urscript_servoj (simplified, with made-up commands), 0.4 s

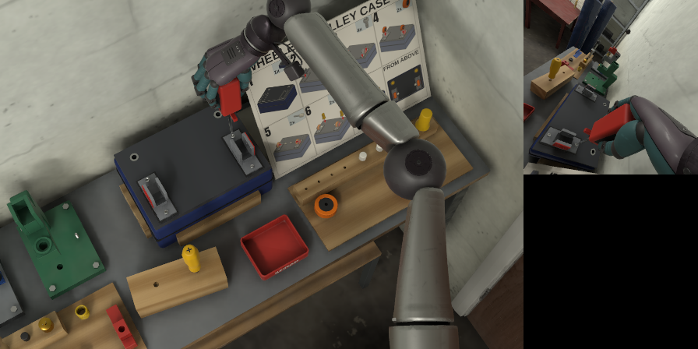R joints 9 78 87 34 -42 86 -76, 679 216 1052, 2 8 -100, -22 97 7, 37, tips 15 20 126, 26 71 125, 5 73 124, -12 84 122, -28 85 110. Torso joints 716. Base. Camera -82 262 2330, 42 -6 -91, -17 -99 -1
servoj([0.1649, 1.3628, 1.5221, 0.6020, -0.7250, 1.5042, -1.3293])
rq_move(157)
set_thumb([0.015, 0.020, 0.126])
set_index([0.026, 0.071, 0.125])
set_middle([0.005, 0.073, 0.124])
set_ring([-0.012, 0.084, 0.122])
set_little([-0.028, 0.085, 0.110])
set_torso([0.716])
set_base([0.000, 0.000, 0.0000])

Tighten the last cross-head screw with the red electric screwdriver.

servoj([0.1212, 1.3088, 1.5246, 0.7267, -0.7346, 1.3806, -1.1293])
rq_move(197)
set_thumb([0.019, 0.045, 0.121])
set_index([0.024, 0.059, 0.122])
set_middle([0.004, 0.060, 0.120])
